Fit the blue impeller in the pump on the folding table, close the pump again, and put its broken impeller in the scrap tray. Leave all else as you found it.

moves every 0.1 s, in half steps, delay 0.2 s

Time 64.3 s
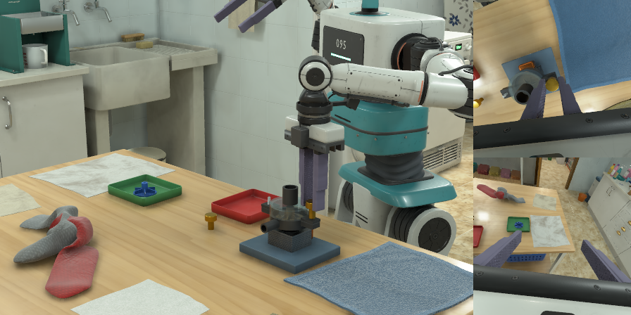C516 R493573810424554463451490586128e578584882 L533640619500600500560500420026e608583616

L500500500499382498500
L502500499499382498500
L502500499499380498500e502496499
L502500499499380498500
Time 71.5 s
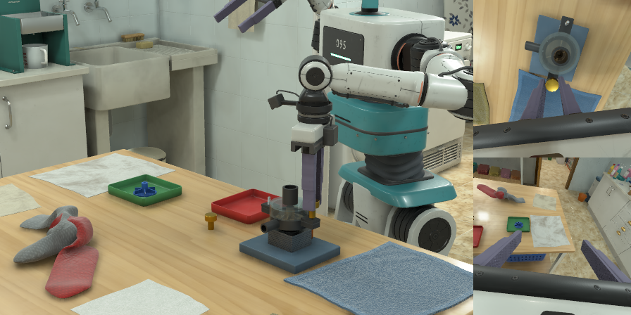C516 R493573810424554463451490586128e578584882 L533640619500600500532500595026e608584616

L503500501500380500500
L503500501500382500500
L503500501499382498500
L503500501499380498500
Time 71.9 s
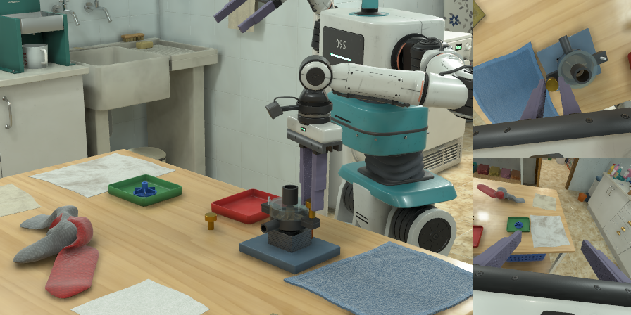C516 R493573810424554463451490586128e578584882 L533640619499600500446500584026e608583616

L503500501499380498500
L501500502499382498500e499494498
L501496502500382500500
L501494502500384500500
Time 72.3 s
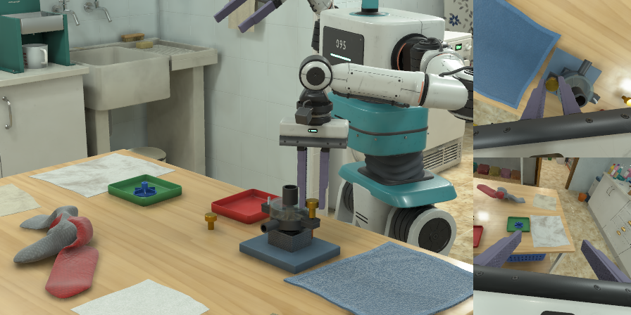C516 R493573810424554463451490586128e578584882 L533640619500600500401500510026e608584616

L501492502502394499500
L500490500500412500500
L500496500500448500500
L498498501500482500500
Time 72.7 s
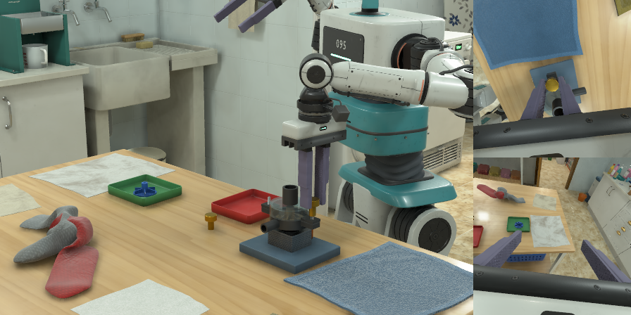C516 R493573810424554463451490586128e578584882 L534639619500600500425500434026e608583616

hold
L500500500
L500500500500500500500
hold
L500488500
L500470500
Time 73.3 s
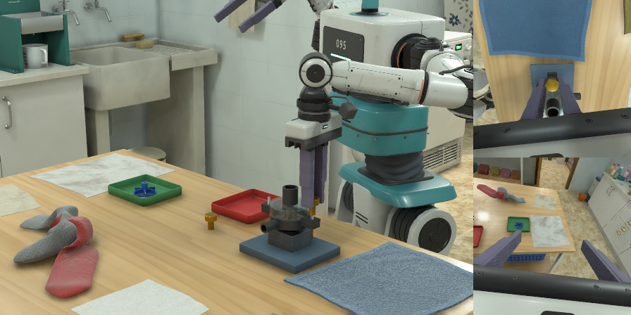C516 R493573810424554463451490586128e578584882 L533639619500600500435500424026e608583616

L497452502500514500500
L493440507500540500500
L480442518500562500500
L463450534500576500500
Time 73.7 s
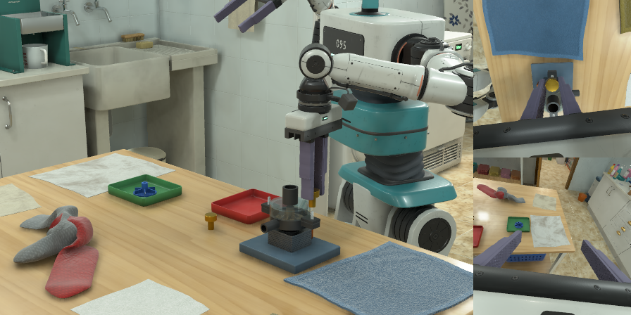C516 R493573810424554463451490586128e578584882 L533633619500600500432500426026e607582616

L449466546499582498500e438482507
L441488553499584498500
L440506554500584500500
L441520553501582502500
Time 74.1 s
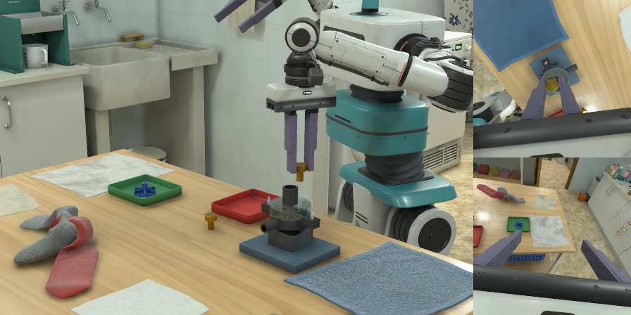C516 R493573810424554463451490586128e578584882 L526622626500600500404500472026e597579617

L443528552501582502500
L445536551501584502500
L448542548501584502500
L452550543500582500500
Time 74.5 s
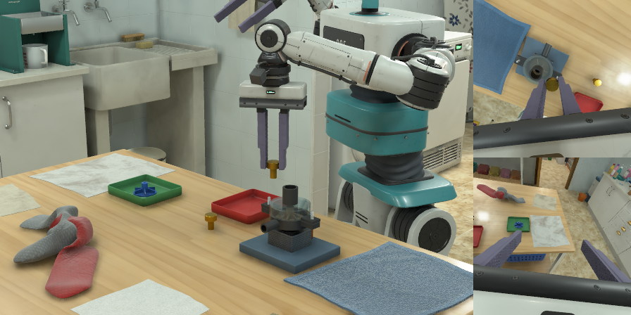C516 R493573810424554463451490586128e578584882 L512627639501600500409501541026e580580621

L457556540500582500500
L460560538501584502500
L464564533501584502500
L470570527501584502500
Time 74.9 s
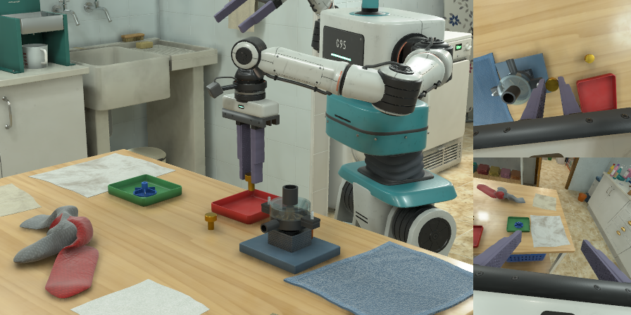C516 R493573810424554463451490586128e578584882 L503636647501600500443501582026e572583625

L475572521501580502500
L484570515500574500500
L491562508500564500500
L496548505501548502500
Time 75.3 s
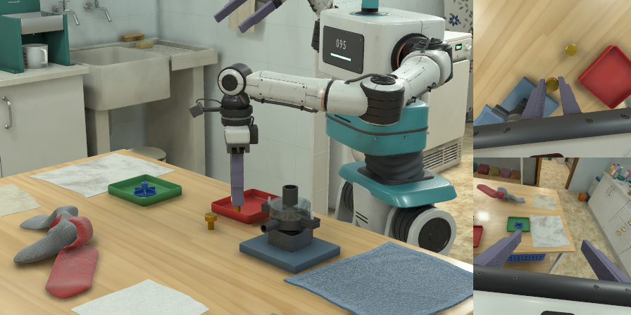C516 R493573810424554463451490586128e578584882 L496653654501600500509500600026e566591629

L498534501501528502500
L500526500500512500500
L500516500
hold
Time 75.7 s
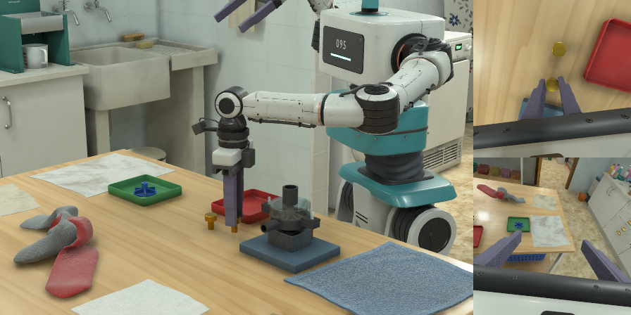C516 R493573810424554463451490586128e578584882 L495663655500600500538500592026e566594630

L500500500
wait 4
L500502500
hold
hold
L500504500500500500518
hold
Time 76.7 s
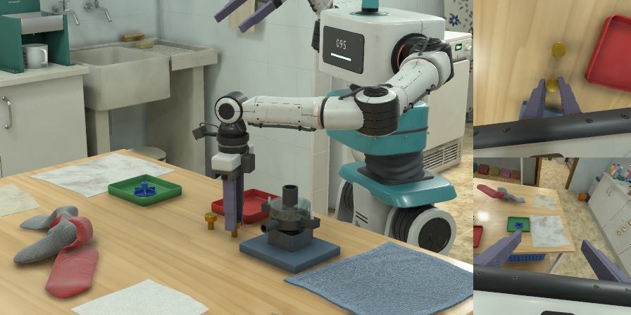C516 R493573810424554463451490586128e578584882 L495665655500600500539500592026e566595630

hold
hold
hold
hold
hold
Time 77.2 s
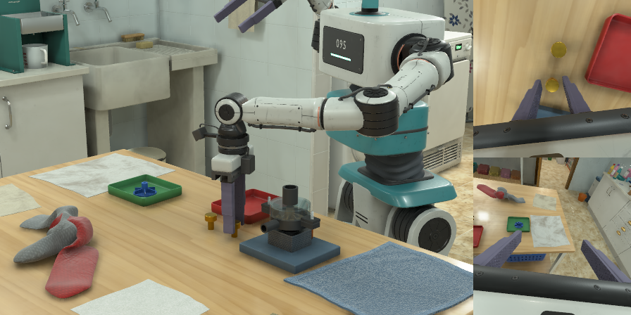C516 R493573810424554463451490586128e578584882 L495665655500600500539500592044e566595630

hold
L501476497498488504500e511482491
L501448494495476510505
L508424490494466516500
L515412483495458518508
L525410472496454519500
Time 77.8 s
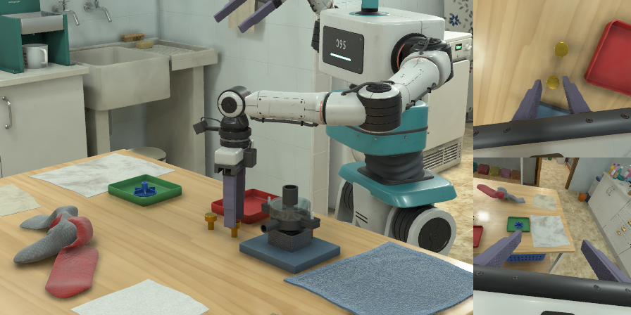C516 R493573810424554463451490586128e578584882 L495660654497600498531503595044e567592628

L536414464496452519503
L548422457496452519500
L556432451497452521500
L562444445498454523500
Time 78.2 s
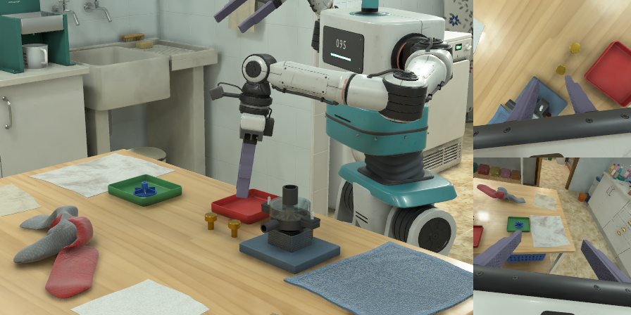C516 R493573810424554463451490586128e578584882 L500641649483598491497509600055e578585622

L565456443500456522500
L561470448501460521500
L554484455500466519500
L537498466500476512500
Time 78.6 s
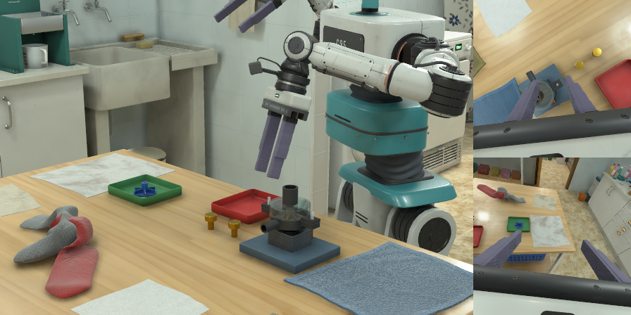C516 R493573810424554463450490586128e578584882 L515627635470593481458505591055e603582616

L525508479500484507500
L509508492501492504500
hold
hold
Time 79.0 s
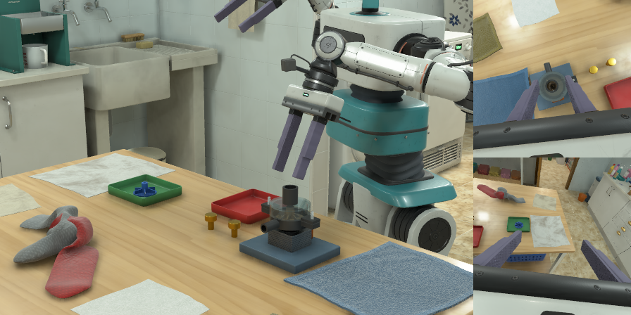C516 R493573810424554463451490586128e578584882 L522627629465591476444500583055e613582616

L500520500499500498492
L499538498
L499544498
L500542500
